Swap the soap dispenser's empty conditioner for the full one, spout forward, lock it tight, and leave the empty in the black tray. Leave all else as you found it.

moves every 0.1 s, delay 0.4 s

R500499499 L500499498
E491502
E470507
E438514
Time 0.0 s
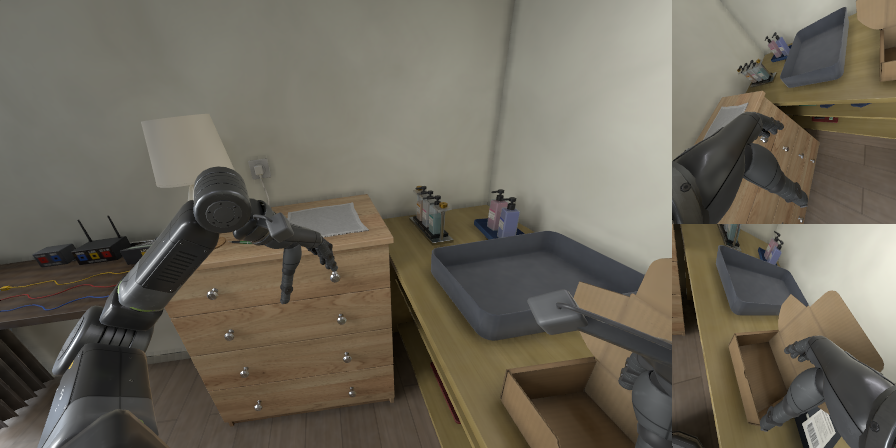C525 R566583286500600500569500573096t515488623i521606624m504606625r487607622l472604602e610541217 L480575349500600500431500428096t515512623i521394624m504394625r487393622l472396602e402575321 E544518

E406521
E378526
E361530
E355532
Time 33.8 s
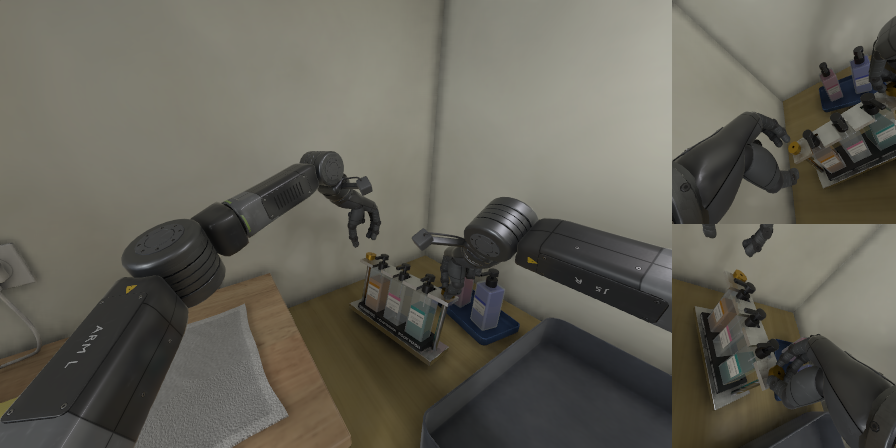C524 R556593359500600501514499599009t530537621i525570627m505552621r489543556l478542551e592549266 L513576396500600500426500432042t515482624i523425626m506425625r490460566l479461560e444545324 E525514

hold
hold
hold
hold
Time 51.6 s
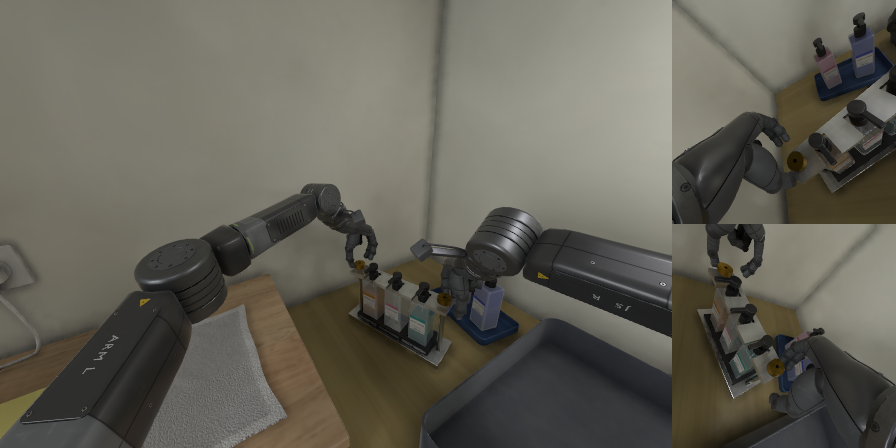C524 R550594353500600501516499599047t515518624i523582626m506577626r490540566l478539559e592548265 L512594398499600500424499435050t509489624i523424625m506424625r490460566l478460559e441552325 E525514

R525499479t497503500 L498500528t499500500m499508499
R506500466t495507500 L520500526m499505499
R494499472t499502500 L523500514m500501500
hold
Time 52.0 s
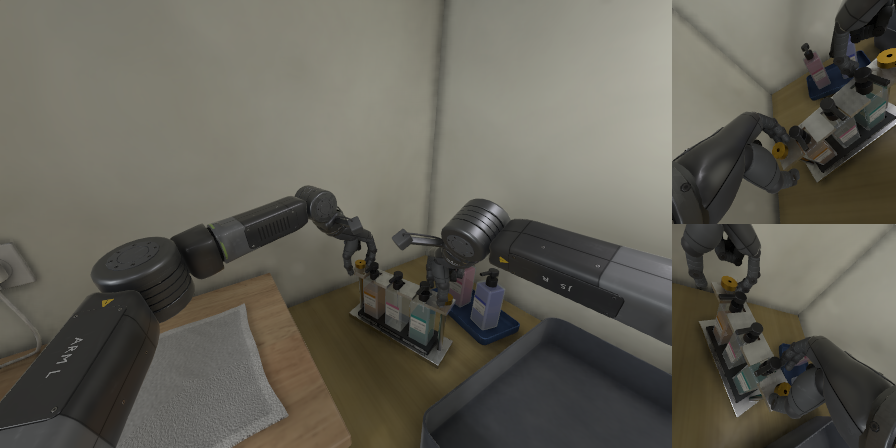C524 R551594362500600500515500599049t520512624i523576625m506577625r490540566l478539559e590549267 L507593392501600501424501435049t516482624i525420626m507417626r490460566l478460559e432551323 E525514

R497498496 Lt501499500m500499500
hold
R495498498i501494500 L502498496
R481498500 L512498484
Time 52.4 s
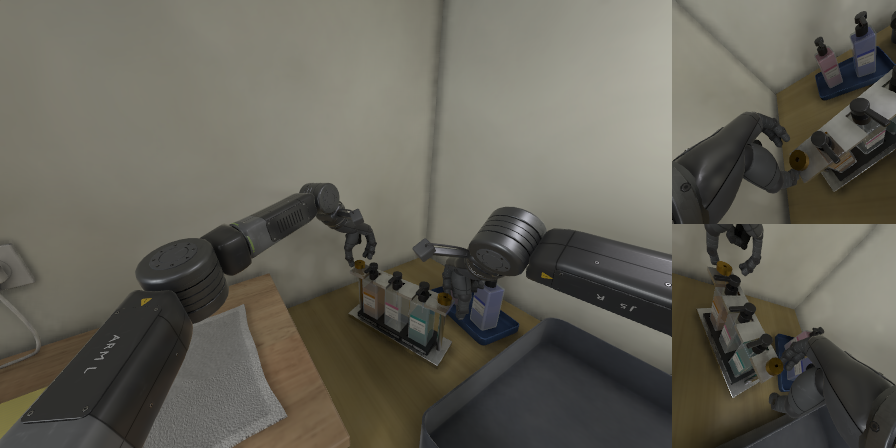C524 R554594352500600501515499599045t515518624i523579625m506577625r490540566l478539559e596548262 L510594401499600500424499435045t514484624i524424625m506425625r490460566l478460559e444552325 E525514

R468499506i501492500 L518498472t502498500
R476499520i501490499 L502498467e475494497
R498499531i500495499 L479497473t508492500e462495494
R523498522i500502500 L466499497t502498500e473501496
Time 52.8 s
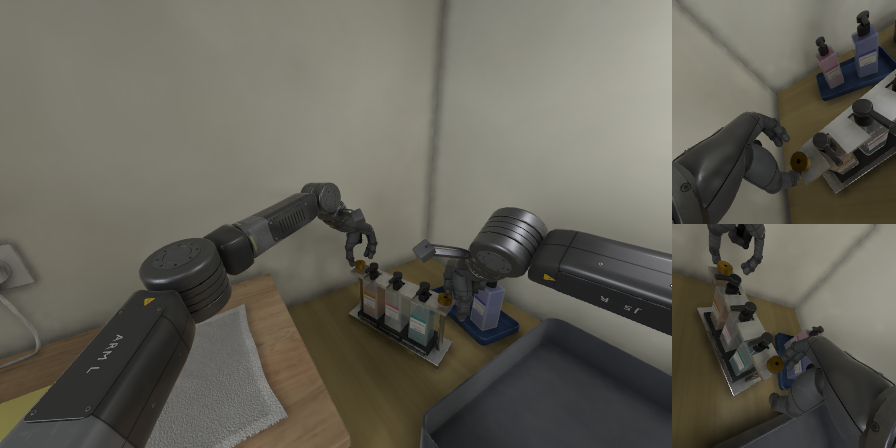C524 R554594352500600500516500599046t515517624i523581626m506577625r490540566l478539559e597548262 L511594401500600500424500435045t514484624i524424625m506424625r490460566l478460559e444552325 E525514

R533499502i500503500 L474500519t499500500e498506500
R526500479i500503500 L498500528m500508499e529506506
R504500465t495507500 L522500524e548505507
R477499474i500502500 L534499500m500501500e534500504
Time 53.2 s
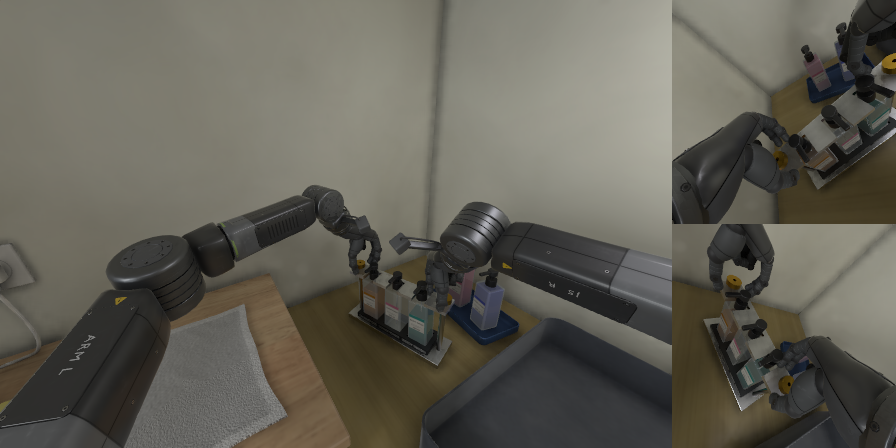C524 R548593361500600500515500599043t515517624i524572625m506577625r490540566l478539559e587549269 L509593390500600501424501435046t517482624i524424625m506419626r490460566l478460559e431550323 E525514

R467497495t500501500 L526498478e505496500
R474498518i500494500 L502498468t505496500m500499500e475495497
R497498531 L477498473t506492500e460498494
R523499523 L465499497t502498500e472502496
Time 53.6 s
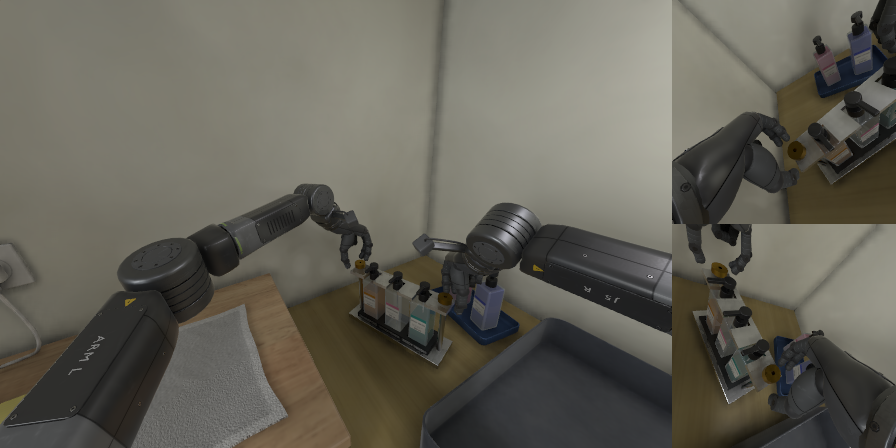C524 R555594354500600500515500599044t515517624i524575625m506577625r490540566l478539559e595549263 L509594400500600500424500435044t515482624i524423625m507424625r490460566l478460559e441552325 E525514

R533499503 L474499519
R525500479i500501500 L498500527t500501500m499508499
R505500465t494507500 L522500524
R477499475 L534499500
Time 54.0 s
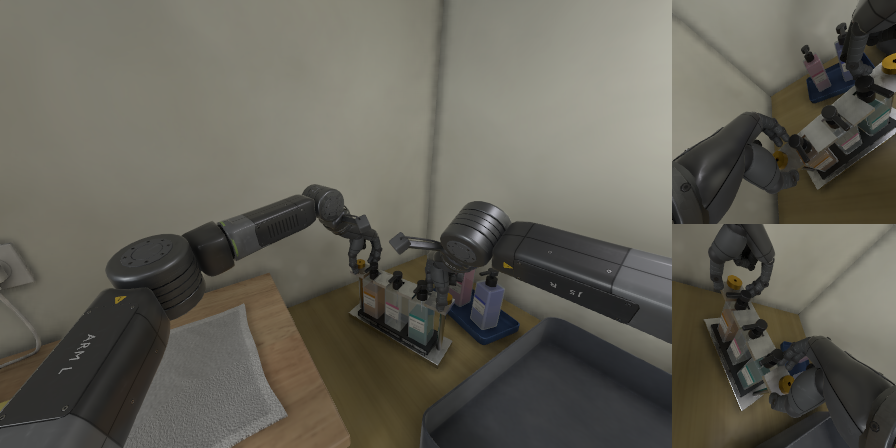C524 R548593361500600500515500599044t515517624i524576625m506577625r490540566l478539559e587549269 L509593390500600501424501435046t515482624i524424625m507418626r490460566l478460559e431550323 E525514

R467498496t500501500 L526499478
R474498518i500494500 L502497469t504495500e475493496
R498498531t501499500i500496500 L477498474t505492500m500499500e461495494
R523498522t500499500 L466499497t501497500e471502495
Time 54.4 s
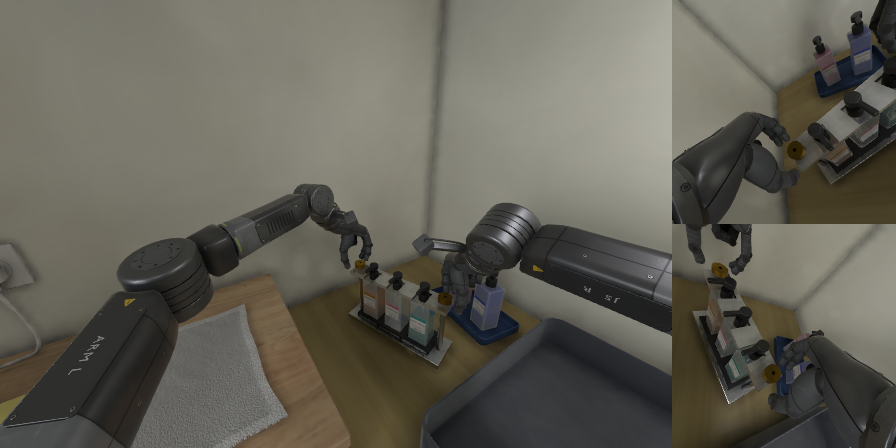C524 R555594354500600500515500599045t515517624i524576625m506577625r490540566l478539559e595549263 L509594400500600500424500435044t516483624i524423625m506424625r490460566l478460559e441552325 E525514

R534499502i501500500 L473500518t500499500e496506500
R525499479i500501500 L498500528t499501500m499508499e528505505
R503500466t494507500 L522500523
R477499475t499502500 L535498500m500501500
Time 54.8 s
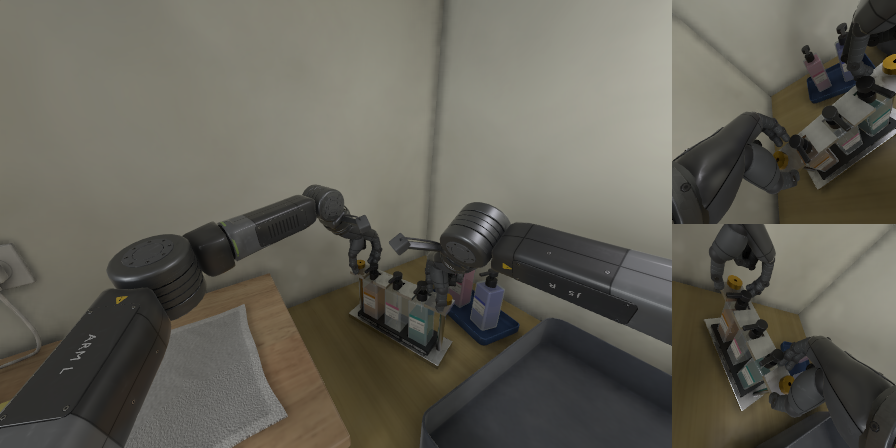C524 R547593360500600500515500599044t515518624i523576626m506577625r490540566l478539559e587549269 L510593391500600501424500435044t515483624i524424625m506424625r490460566l478460559e433550324 E525514

R467499495 L527498478
R476499518 L502498470t503495500
R498499531i500497500 L475499475t502493500
R523498523 L465499497t501498500e470501495
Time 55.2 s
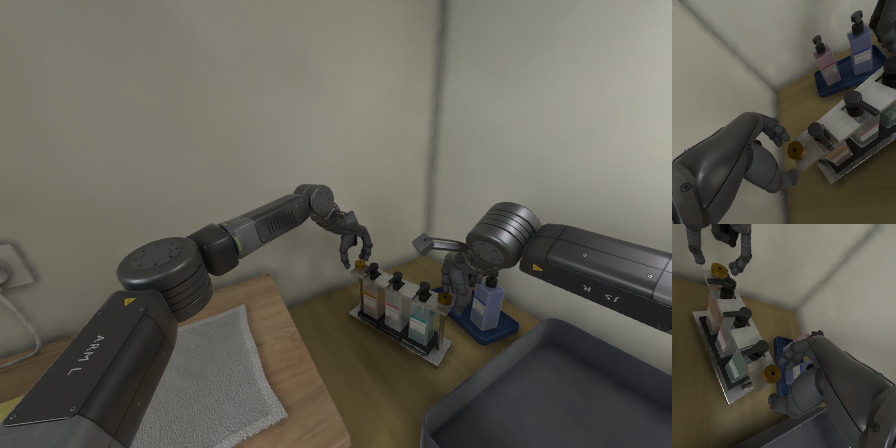C524 R554594353500600501515499599045t514517625i523578626m506577625r490540566l478539559e595548263 L510594400500600500424500435045t514484624i524424625m506424625r490460566l478460559e443551325 E525514

R533499502 L474499518e497504500
R526499478 L499500527m499508499e528504505
R502499466t498507499 L524500522
R477499475t500502500 L534498500m500501500
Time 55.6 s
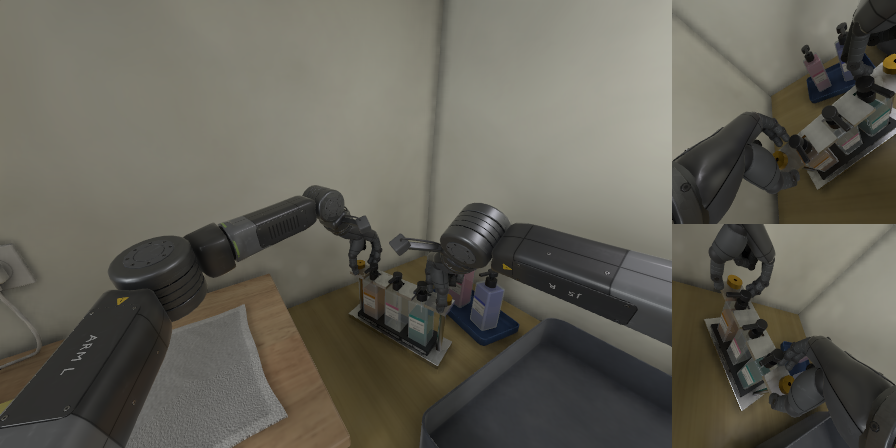C524 R547594360500600500515500599044t515517625i523576626m506577625r490540566l478539559e587549269 L510594391500600500424500435044t515483624i524424625m506424625r490460566l478460559e433550324 E525514

R466498495 L526498478
R476499519 L501498470m500499500
R498499532 L476498475t501494500
R523499522 L466499497t500499500e472500495
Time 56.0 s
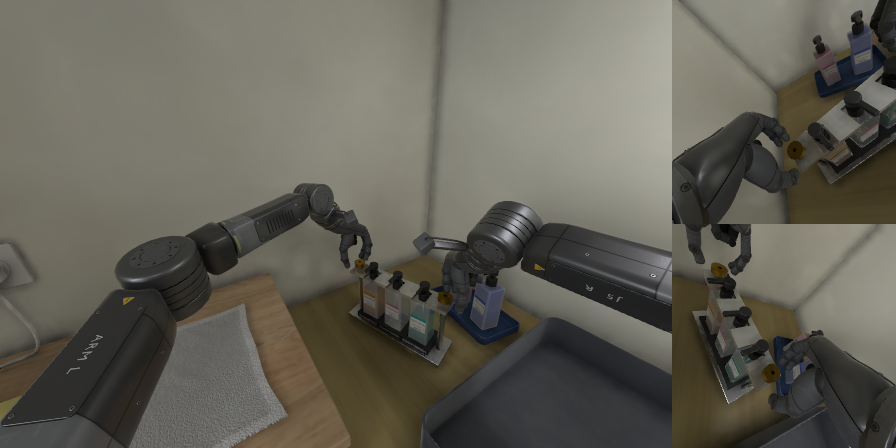C524 R553593353500600501515499599045t515517624i523578626m506577625r490540566l478539559e595548263 L510594400499600500424499435045t514484624i524424625m506424625r490460566l478460559e442551325 E525514

R533499504 L473499516e494504499
R519499489i500501500 L497500515m500508499e514504503
R494500484t498508499 L517501504i499508499e522501504
R484498487t500502500 L519499497i499506500m500501500
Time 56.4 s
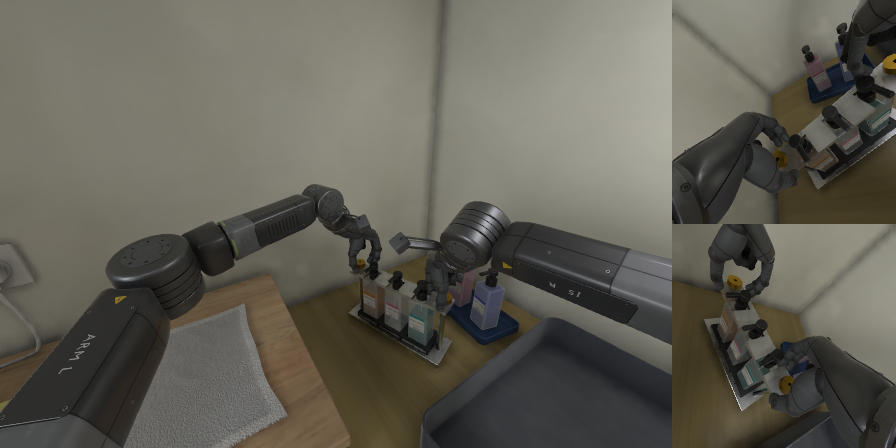C524 R547593360500600500515500599044t515517625i523575626m506577625r490540566l478539559e587549269 L510593391500600501424500435044t515483624i524424625m506423625r490460566l478460559e433550323 E525514

Li500501500
hold
hold
Li500499500
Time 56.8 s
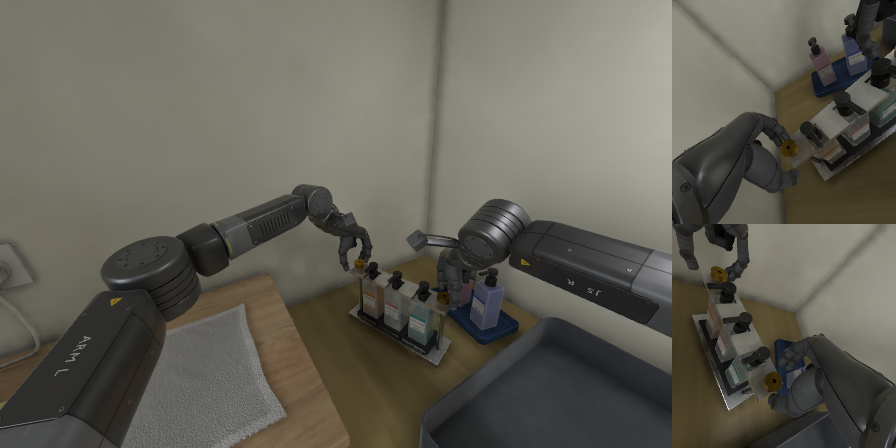C524 R551594358500600500515500599044t515518624i523576626m506577625r490540566l478539559e591549266 L509594395500600500424500435044t515483624i524424625m506424625r490460566l478460559e436550324 E525514

hold
hold
hold
Rt500503500i500497500m500497500 Lt500497500i500503500m500503500
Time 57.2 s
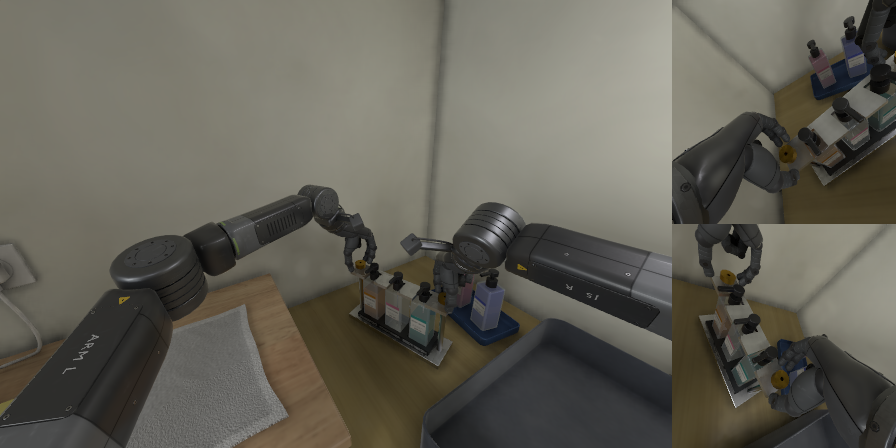C524 R551594357500600500515500599044t515517625i523576626m506577625r490540566l478539559e591549266 L509594395500600500424500435044t515483625i524424625m506424625r490460566l478460559e437550324 E525514

Rt500506500i500494500m500495500 L501497498t500495500i500505500m500505500
Rm500495500 Lt500495500i500505500m500505500
Rt500505500i500494500m500495500 L501498498500501500500t500495500i500505500m500505500
Rt500505500i500494500m500495500 Lt500496500i500505500m500505500
Rt500505500i500494500m500495500 Lt500496500i500505500m500505500
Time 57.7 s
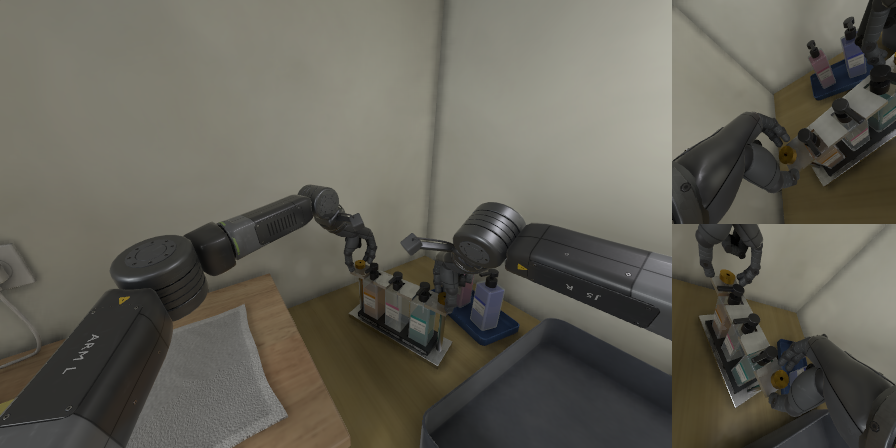C524 R551594357500600500515500599042t515518625i523575626m506575625r490540566l478539559e591549266 L509594395500600500424500435042t515482625i523425625m506425625r490460566l478460559e437550324 E525514

Rt500505500i500494500m500495500 Lt500495500i500505500m500505500
Rt500501500i500494500m500495500 Lt500495500i500505500m500505500
Ri500499500m500495500 Lt500495500i500505500m500503500
Rt500500499m500495500 Lt499500500i500505500m500500499
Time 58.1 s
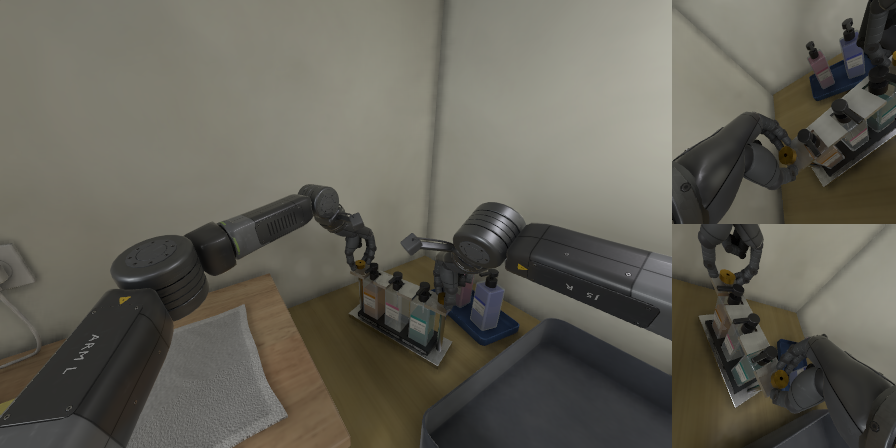C524 R551594357500600500515500599028t515525625i523567626m506569625r490540566l478539559e591549266 L510594395500600500424500436030t515476625i524431625m506432625r490460566l478460559e437550324 E525514

Ri500500499m500494499 Lt500495498i500502499m500503498
Rt500509498i500494499m500498499r500500499 Lt501488496i499504498m500506497r500500498l501500498
Rt501515497i499491498m500496498r500500497l501500498 L500499499t501486496i499505498m500507498r500500497
Rt501516497i499491498 Ll501499497
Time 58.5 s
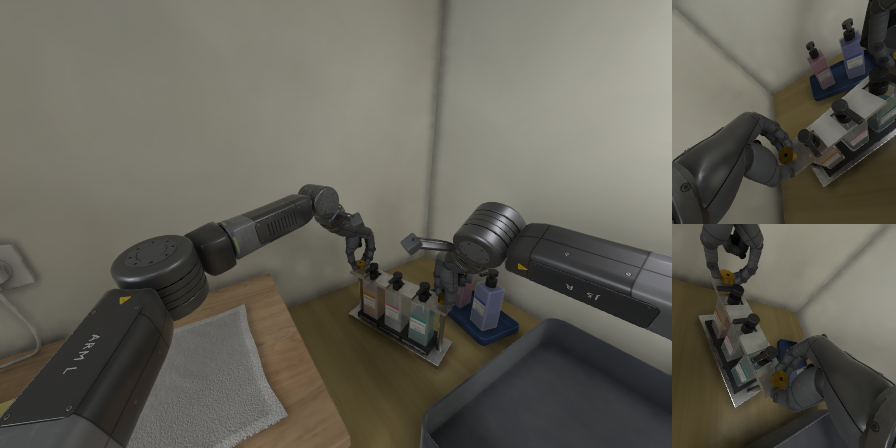C524 R551594357500600500515500599024t515525625i524564626m506563626r490540566l478539559e591549266 L510594395500600500424500436022t515473625i524436626m506435626r490460566l478460559e437550324 E525514

Rt502514497m500495498r500500497l501501497 Lt501489497m500507498r500500497
Rm500494497r500500497 Lr500500497l500500498
Rl500500498 Lr500500497l500500498
Rr500500497l500500498
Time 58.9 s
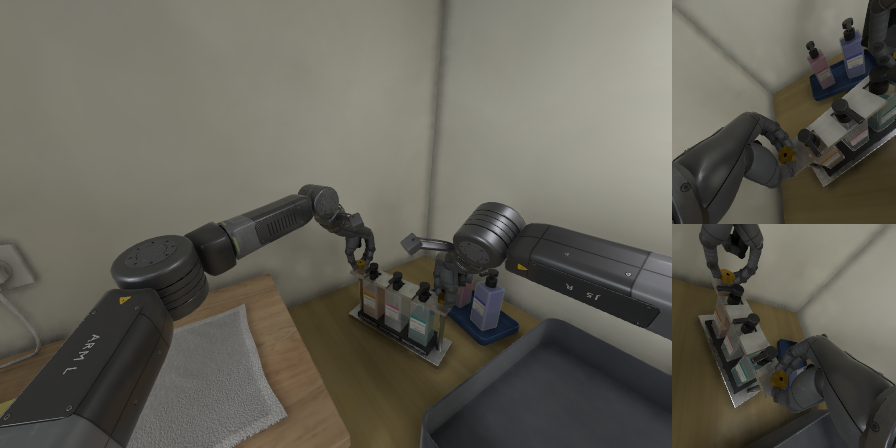C524 R551594357500600500515500599021t514527624i524563626m506562626r490540564l479540558e591549266 L510594395500600500424500436020t515471624i524437625m506435625r490460564l479460557e437550324 E525514

R500498499 L500498498r500500497l500499498
R500495499m499495498r500500497l500501498 L500495498
R500493498 L500493499
R500492498r500501497l500501498 L500492499r500499498l500499498
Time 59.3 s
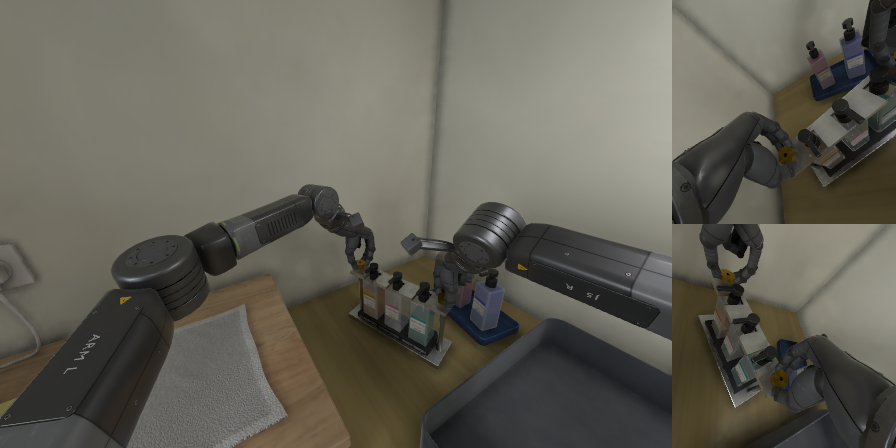C524 R551594357500600500515500599020t515527625i524563626m507562625r490540561l479540555e591549266 L510594395500600500424500436020t516471624i524437625m506435625r490460561l479460554e437550324 E525514

R501493498 L501493498
hold
Rt502515496i498491497r499501499l500501498 Lt501488497i499506498r499499499l500500499
Rt503516496i498490497m500494498 L500498498t501486496i499507498m499508497
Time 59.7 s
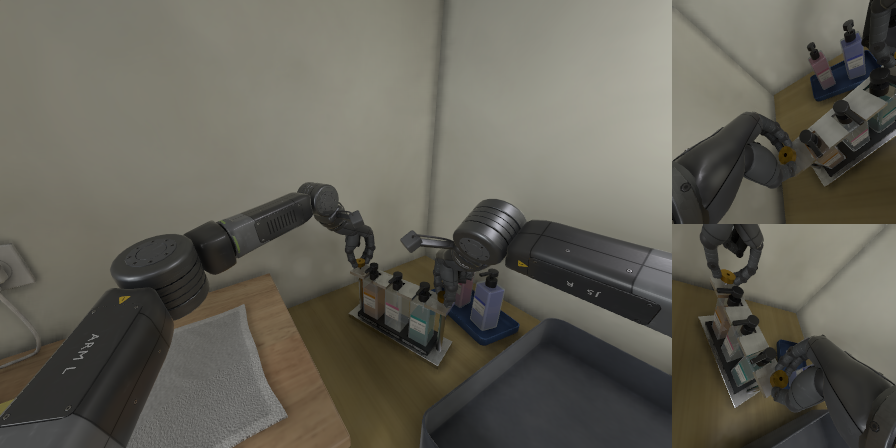C524 R551592357500600500515500599020t515527625i524563626m506562625r490540558l478541553e591548266 L510592395500600500424500436020t516471624i524437625m506435625r490460559l479459553e437550324 E525514

Rt503518495i498489496m500493497r500501499 Lt501484496m499509497r499499499
Rr500502499 Li499508498r500498499
R500498498
R496494494 L497495496t501484495
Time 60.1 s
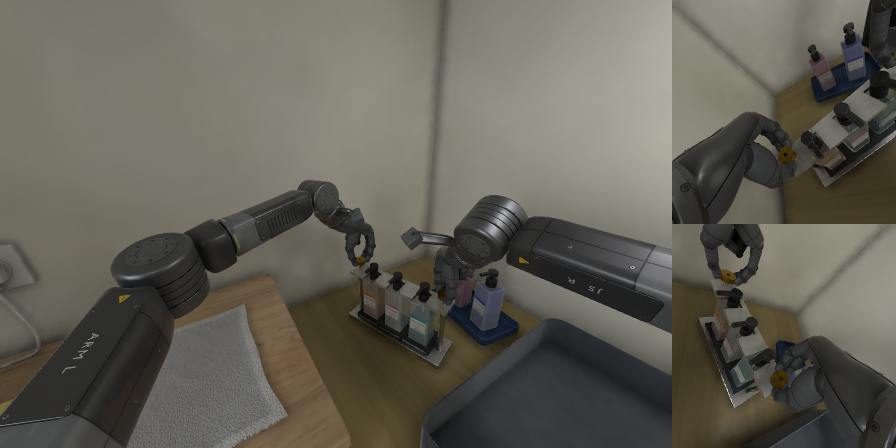C524 R551591357500600500515500599020t515527625i524563626m506562625r490542556l478542551e591548266 L510591395500600500424500436020t516471624i524437625m506435625r490459557l478458551e437549324 E525514

R491490489 L493490492
R479492482 L482492486
R466499477 L472499479
R456507482 L465511487
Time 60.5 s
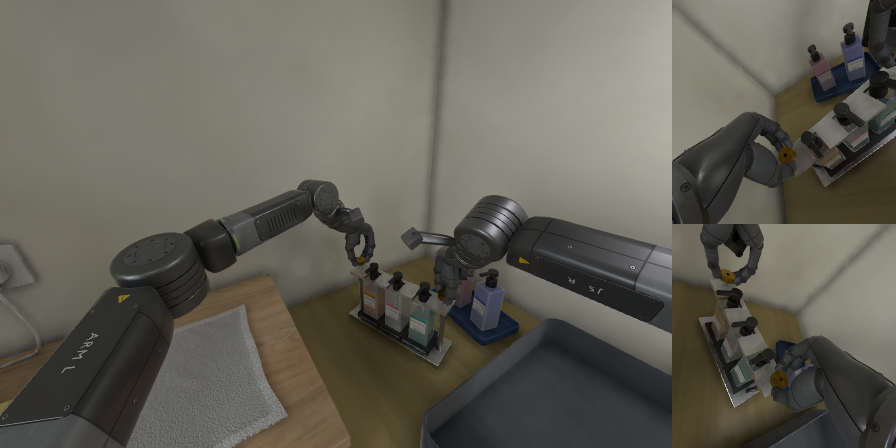C524 R550591357500600500515500599020t515527625i524563626m506561625r490543555l478542550e591547266 L509591395500600500423500436020t516471624i524437625m506436625r490457556l478458551e436549324 E525514

R453512492 L465520501e475511494
R454519498 L473531508e486512497
R458525500 L483537507
R469533499 L492541502
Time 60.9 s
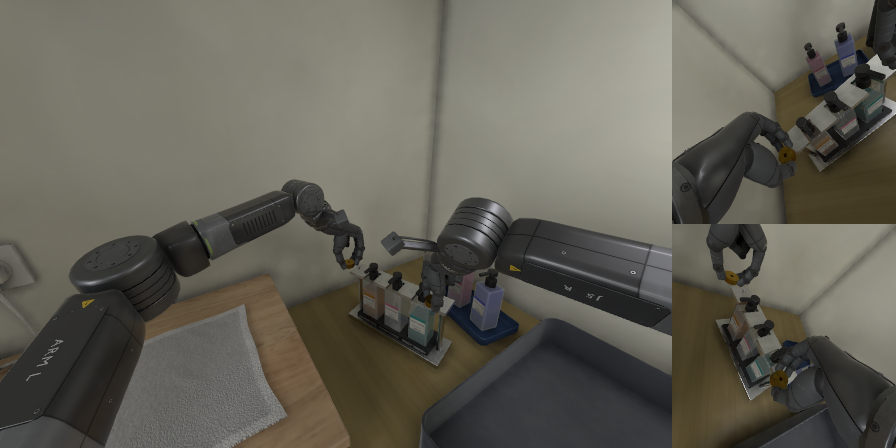C524 R538590350500600501515499599020t515527625i524563626m506561625r490543555l478542550e589545267 L499591389500600500424500436020t516471624i524437625m506436625r490457556l478458551e423550321 E525514

R482543498 L497544499
R494547498e496537506 L500542498
R499549498e500548504 L501541498
R500544498e499545502 L501534499
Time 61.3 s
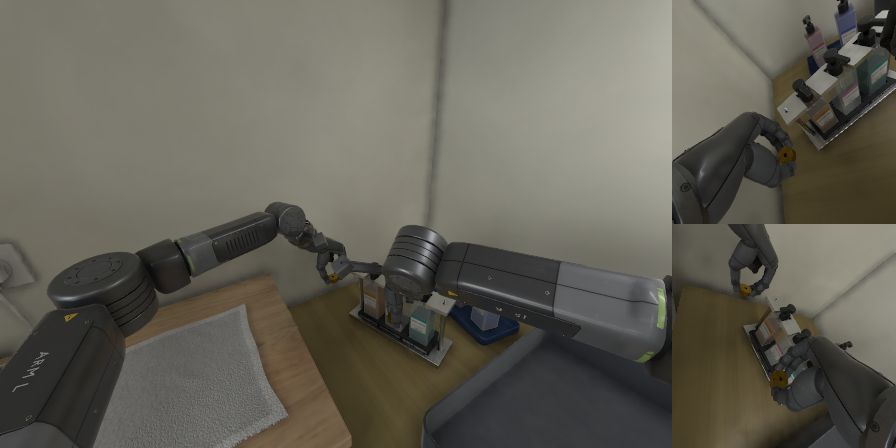C524 R522599349500600500515500599020t515527625i524563626m506561625r490543555l478542550e580547271 L491604392500600500424500436020t516471624i524437625m506436625r490457556l478458551e419554320 E525514

R501536499e498539499 L500525499
R500523499e497528499 L500515499
R500515498 L500510498
R500510499 L501508498
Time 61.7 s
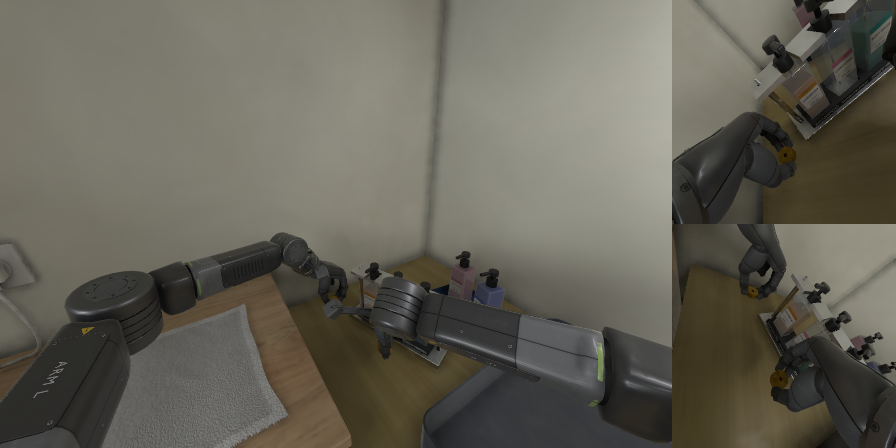C524 R519619349500600500515500599020t515527625i524563626m506561625r490543555l478542550e577561274 L490622391500600500423500436020t516471624i524437625m506436625r490457556l478458551e419562320 E525514

R501507499 L501506499
R501504499 L501504499
hold
L500499498
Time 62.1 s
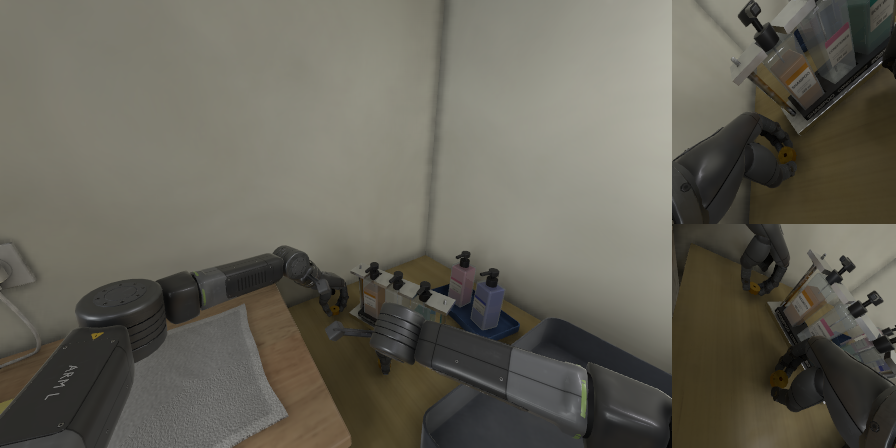C524 R519629349500600500515500599020t515527625i524563626m506561625r490543555l478542550e577573274 L490629392500600500423500436020t516471624i524437625m506436625r490457556l478458551e419565321 E525514

R500499498t501519495i498489497m500494498
Rt501516495i498490497m500495498 Lt501486496i498507498m500507497
Rt501507498i499496499m500498499 Lt500494499i499503499m500503499
R501498499t501499500i500500499m500500499 L500498499t500501500i500499500m500499500
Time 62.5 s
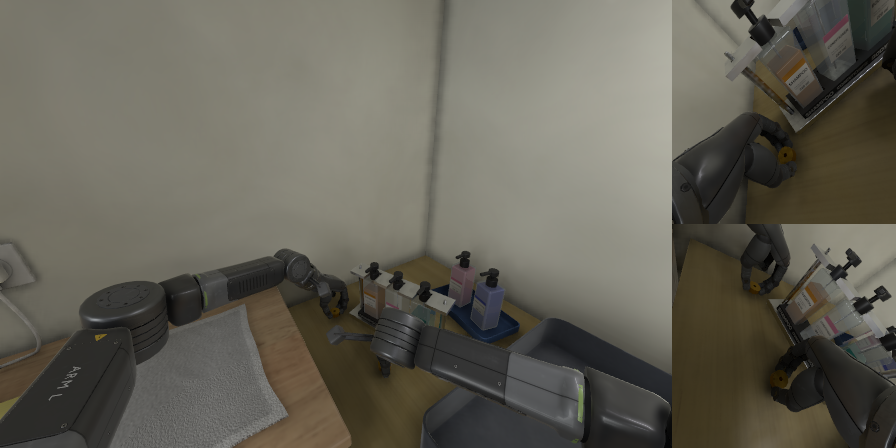C524 R519631349500600500515500599020t515527625i524563626m506561625r490543555l478542550e577574274 L490631392500600500424500436020t516471624i524438625m506436625r490457556l478458551e420566321 E525514

Rt501499500i500501500m500501500 Lt500501500
R500496499t500498500i500502500m500502500 L501497499t500501500i500498500m500498500
R500489499t500498500i500502500m500502500 L501491498t500502500i500498500m500498500
R500480499t500496500i500505500m500505500 L501484498t500504500i500495500m500495500
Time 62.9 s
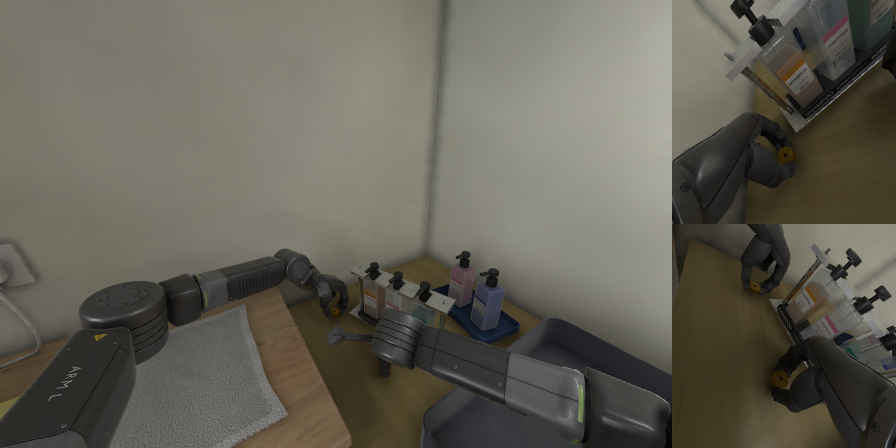C524 R519631349500600500515500599021t515527624i524563626m506562625r490543555l478542550e577574274 L490631392500600500423500436021t516472624i523437625m506435625r490457556l478458551e420566321 E525514

R501468499501504502500t500492500i500510500m500511500r500499502l500499501 L500473499500499499500t500510500i500489500m500491500r500501502l500501501e499488500
R501457498502509505500t500488500i500514500m500516501r500498506l501498505 L500464499t500514500i500485500m500486500r500502506l501502505
R502449497504514508500t500484500i500517500m500518501r500498504l501497507 L500457499499498499500t500517500i500482500m500483500r500502505l500502504
R503449497505517509500t500483500i500518500m500518500r500498507 L500456498498497499500t500517500i500483500m500483500l501501506
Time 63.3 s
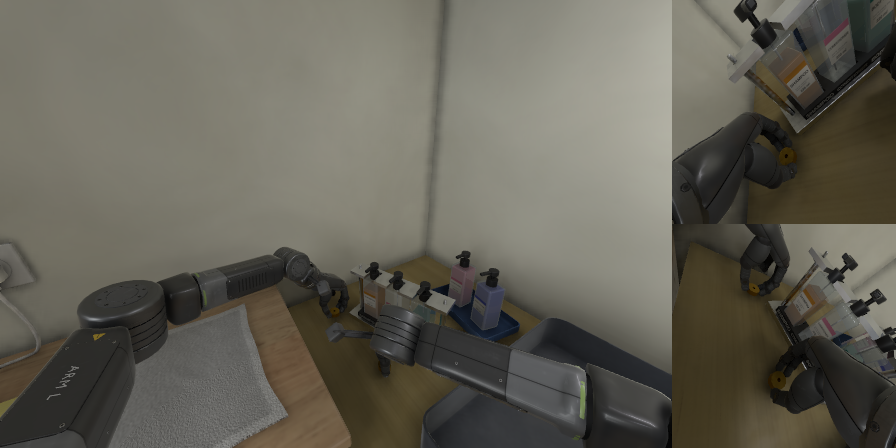C524 R519628349500600500515500599026t515524625i524566626m506564625r490543555l478542550e577573274 L490629391500600500423500436025t515474624i524435625m506433625r490457556l478458551e419566320 E525514

R504450498505518510500t500489500l500500502 L500455499498496498500t500511500r500502503
R507451499504518510500r500499505l500500502 L500456499498497498500r500502503l501500504e503482500
R519459503504517509500r500500502 L504458500498497498500r500501503l500500502
R533469506504515508500m500501500r500500502 L511459500498497498500
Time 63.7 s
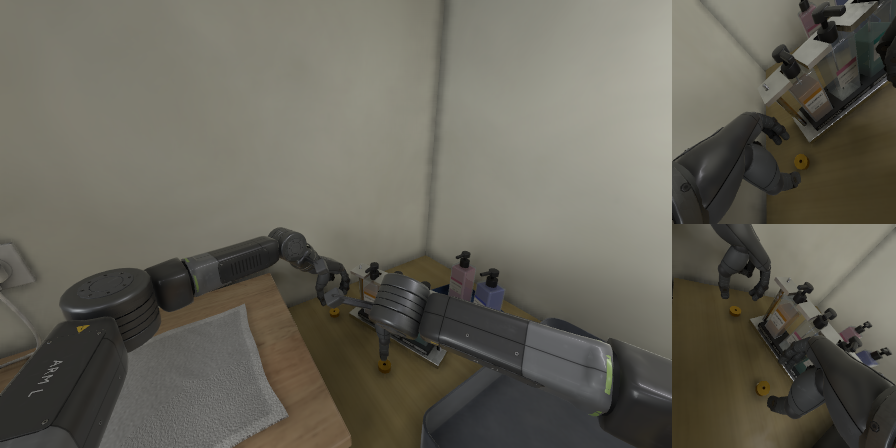C524 R519608349490599506533497594063t515507625i524585626m506585626r490541561l479539557e579564274 L490612392502600498425500433063t515492625i524414626m506414626r490459561l478460556e418559320 E525514

R544482509503512507500l500500501e520501491 L522467502498497498500r500499501
R548490511503509505500 L533477503498497499500r500499501
R549496511502508503500 L536486504498497499500r500499501
R551499509501509503500m495503500l501500501 L534492503
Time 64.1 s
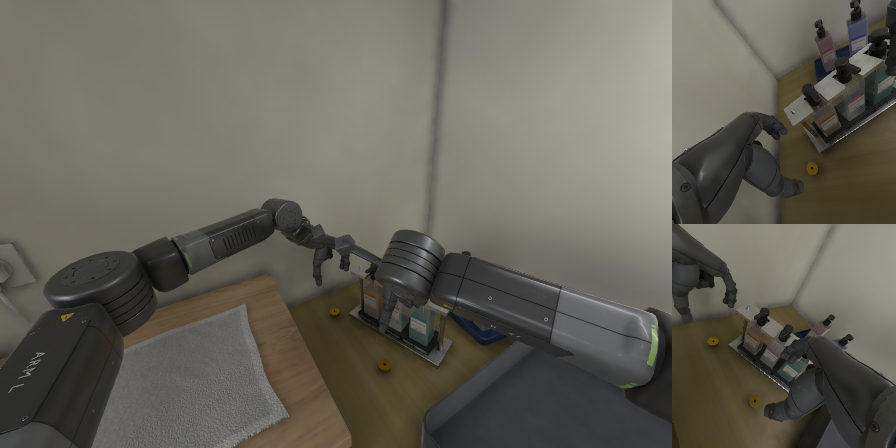C524 R526591351480597516556498583075t515502625i524592626m506591625r490540565l478539558e583557272 L492595392505600496429501430075t515498625i524409626m506408626r490461564l478461559e420552320 E525514

R548500505500509502500m492506500 L528495501500499500500r500500501
R540502502499508501500m490507500 L521496499500499500500
R528503500m490509501 L511496499
Rm489510501 L504498500
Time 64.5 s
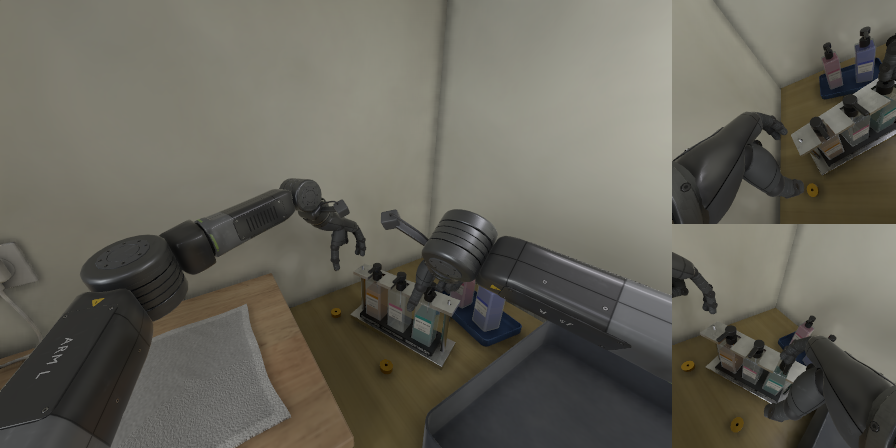C524 R542587356474594522562499578072t515502625i525591626m513587625r490540566l478539559e593559267 L506588394507599493431500427075t515498625i524409626m506408626r490460565l478461559e434549323 E525514

Rm488512501
Rm487512500
Rm487513500 L502498498
Rm487514500
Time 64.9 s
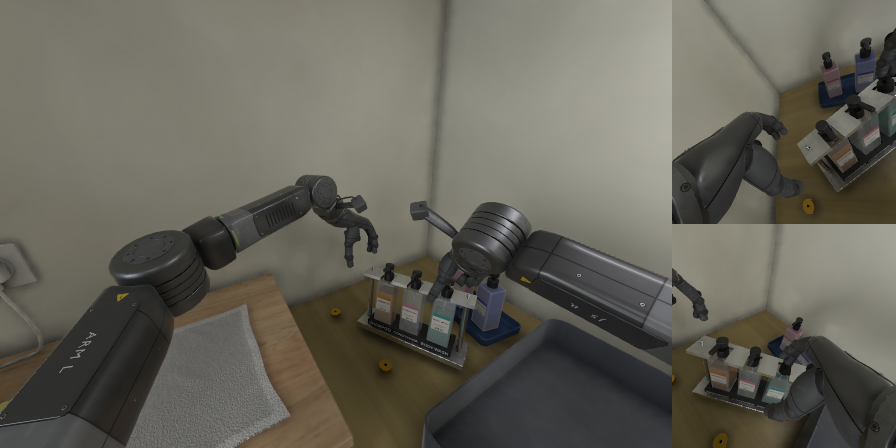C524 R548586358472593523564500577071t515502625i525591626m512586625r490540566l479539560e595559266 L511588395507599493432500427075t515498625i524409626m506408626r490460566l478461559e438548324 E525514

Rm486515499
Rm487516499
Rm486516499
Rm485516499
Rm485515499
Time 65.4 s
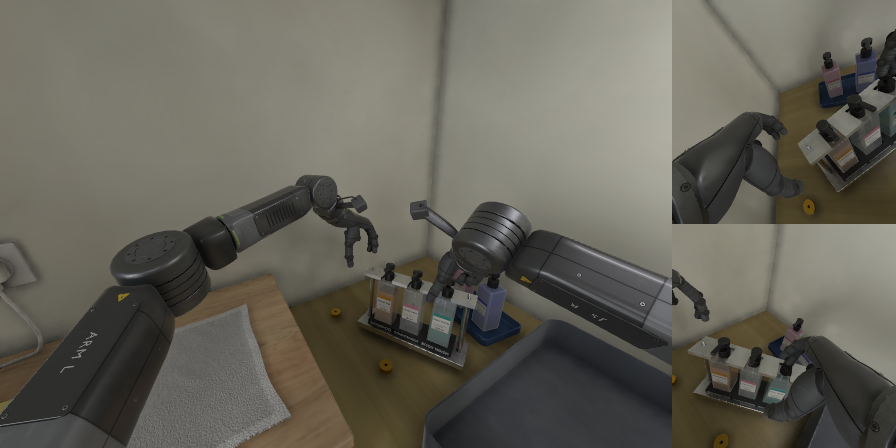C524 R548586358472593524564499577072t515502625i524592626m510586625r490540566l479539560e595559266 L511588395508599493432500427075t515498625i524409626m506408626r490460566l478461559e439549324 E525514

Rm484514498
Rm483512498 L502498498
L503498498
Rm482508498
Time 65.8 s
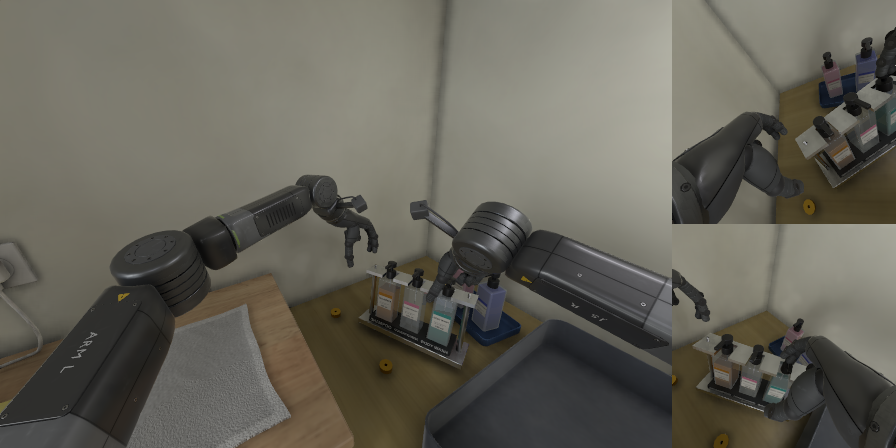C524 R548586358472593524564499577075t515502625i524592626m510592626r490540566l479539560e595559266 L511588395508599493432500427075t515498625i524409626m506408626r490460566l478461559e439548324 E525514

Rm481506498
Rm481504499
Rm481502499
Rm481501499
